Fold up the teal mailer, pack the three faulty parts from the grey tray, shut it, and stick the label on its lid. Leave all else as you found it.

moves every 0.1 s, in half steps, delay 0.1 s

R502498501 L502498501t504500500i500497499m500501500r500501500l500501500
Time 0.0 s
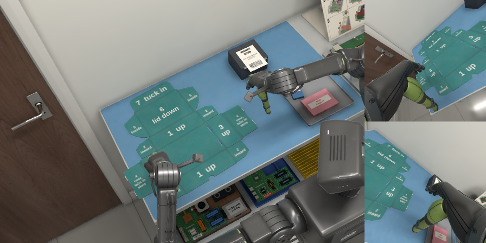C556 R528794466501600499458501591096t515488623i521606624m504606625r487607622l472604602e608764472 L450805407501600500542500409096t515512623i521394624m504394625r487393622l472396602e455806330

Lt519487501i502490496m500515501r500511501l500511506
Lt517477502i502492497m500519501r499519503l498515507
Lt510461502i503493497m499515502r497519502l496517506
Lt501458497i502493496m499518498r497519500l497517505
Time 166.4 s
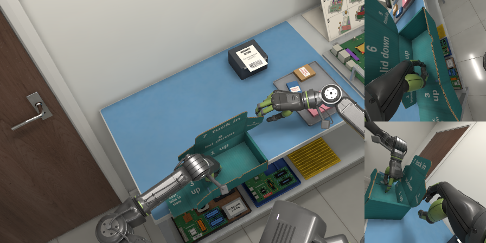C556 R532807455436577502423436501029t515525624i524569625m506569625r490540566l478539559e625797398 L479833414466594495439474425000t533422595i529392621m506460564r490463559l478463555e417785355

R482502454500484500500 Li500495499
R473498457i500500501e504496499
R462494463498504499500i500501501e513492494 Li499496499
R451492470500520500500 Li499495498
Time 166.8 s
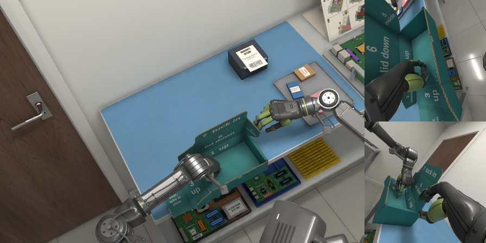C556 R529808444436577494424436490028t515525624i523567625m506569625r490540566l478539559e626798397 L479833414466594495439474425000t533422595i529392622m506460564r490463559l478463555e417785355

R448492480500532500500i501502500 Li500495498
R449492488500536500500 Li500494498
R450494497500536500500m501502501
R452496504502536501500m501503501
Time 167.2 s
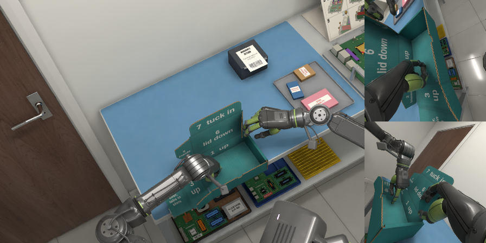C556 R519806439436577506423436507028t515525624i524569626m506567625r490540566l478539559e629795396 L479833414466594495439474425000t533422595i528391622m506460564r490463559l478463555e417785355

R452496504501530503500
R459498502499520502500
R481500506499514502500m500503501 Li501494497
R492500506499510502500e463380497
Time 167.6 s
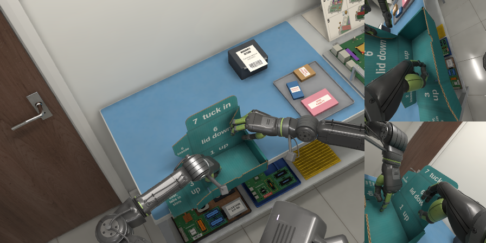C556 R509806440439576520427436523029t515525624i524569625m507568625r490540566l478539559e626775399 L478833414466594495439474425000t533422595i528391622m506460564r490463559l478463555e417785355

R491500507497510501500e459414496
R492504512498512499500e453426496 Li500495498
R498502516501510498500
R502502511501506498500
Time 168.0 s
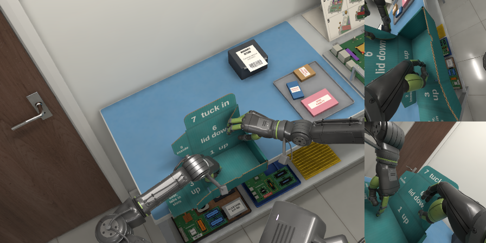C556 R507805441440576525430435529030t515525624i524569625m507570626r490540566l478539559e617753399 L478833414466594495439474425000t533422595i529390621m506460564r490463559l478463555e417785355

Rm499499499
Li500496499
Rm499498499
R502502507m499497499
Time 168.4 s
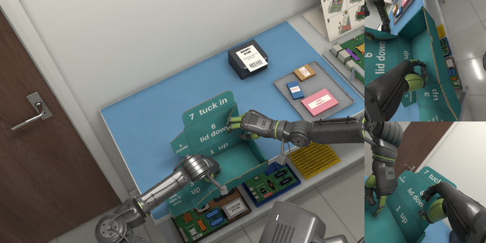C556 R507805441441576527430435530030t515525624i524569625m507571626r490540566l478539559e615750398 L478833414466594495439474425000t533422595i529390621m506460564r490463559l478463555e417785355

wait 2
Rm499497500
hold
Rm499496500
R502504505
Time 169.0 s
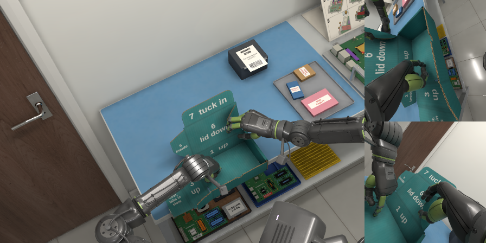C556 R507805442441576527430435530030t515525624i524569625m507570625r490540566l478539559e615751398 L478833414466594495439474425000t533422595i529390621m506460564r490463559l478463555e417785355

R501504498498494499500 Li501496498
R506502494498488499500e540562506
R515502501500490500500e554588504 Li501497499
R511502500500490500500m500501500
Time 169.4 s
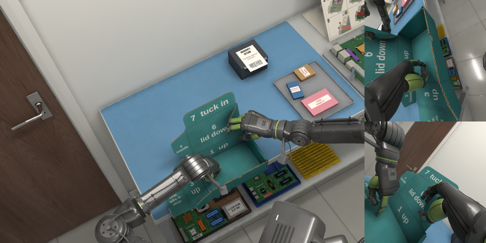C556 R507805440440576525429435528028t515525624i524569625m506566625r490540566l478539559e619756399 L478833414466594495439474425000t533422595i529389621m506460564r490463559l478463555e417785355

R515502499498488499500e541630498
R530502506501488498500m500502500e536634489 Le511502512
R540502506501480498500e523620483 Li500496498
R545506505500472500500m500501500e510590484
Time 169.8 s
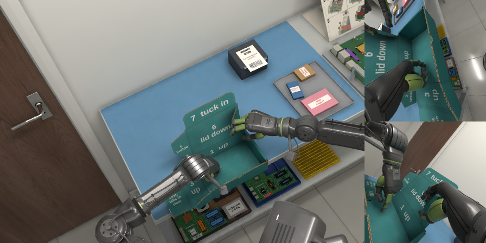C556 R511805439438577518426436520028t515525624i524569625m506568625r490540566l478539559e628782398 L478833414466594495439474425000t533422595i529390622m506460564r490463559l478463555e416785355

R544506503500468500500e500564489
R541504504500468500500e493542495
R535506510500472500500e489526500
R529506514500476500500e485512505
